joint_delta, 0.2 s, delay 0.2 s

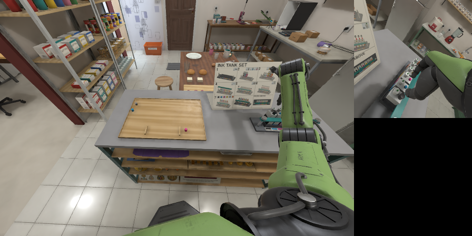R joints 44 53 68 -104 60, 469 -665 174, -3 -6 -100, -10 -99 6, 19, tips 15 23 124, 16 71 125, 6 44 72, -10 40 66. Torso joints 691. Base. Camera 127 -17 584, 65 -14 -75, -21 -98 0

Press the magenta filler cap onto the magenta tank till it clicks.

R436420702441330501t500500500i500500500m500500501r500500500 B500500500
